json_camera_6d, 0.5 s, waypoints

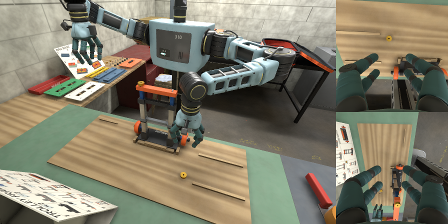R -313 -216 651, -2 80 59, 29 -56 77, 40, tips 18 -28 131, 19 28 131, -19 28 131, -19 -28 131. L 67 99 598, -3 78 62, -96 -20 21, 52, tips 19 34 131, 19 -34 131, -19 -34 131, -19 34 131. Base. Camera 652, 3 -81 -58
{"right": {"position": [-0.313, -0.216, 0.651], "rotation": [-0.956, -0.187, 0.227, 0.294, -0.563, 0.772], "gripper": 0.040, "thumb": [0.018, -0.028, 0.131], "index": [0.019, 0.028, 0.131], "middle": [-0.019, 0.028, 0.131], "ring": [-0.019, -0.028, 0.131]}, "left": {"position": [0.067, 0.099, 0.598], "rotation": [-0.289, 0.591, -0.754, -0.957, -0.200, 0.210], "gripper": 0.052, "thumb": [0.019, 0.034, 0.131], "index": [0.019, -0.034, 0.131], "middle": [-0.019, -0.034, 0.131], "ring": [-0.019, 0.034, 0.131]}, "base": [0.000, 0.000, 0.000]}

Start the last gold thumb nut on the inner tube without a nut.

{"right": {"position": [-0.313, -0.216, 0.651], "rotation": [-0.956, -0.188, 0.227, 0.294, -0.564, 0.772], "gripper": 0.040, "thumb": [0.018, -0.028, 0.132], "index": [0.019, 0.028, 0.131], "middle": [-0.019, 0.029, 0.131], "ring": [-0.019, -0.028, 0.131]}, "left": {"position": [0.064, 0.218, 0.684], "rotation": [0.376, 0.617, -0.691, -0.925, 0.201, -0.323], "gripper": 0.052, "thumb": [0.019, 0.034, 0.131], "index": [0.019, -0.034, 0.131], "middle": [-0.019, -0.034, 0.131], "ring": [-0.019, 0.034, 0.131]}, "base": [0.000, 0.000, 0.000]}
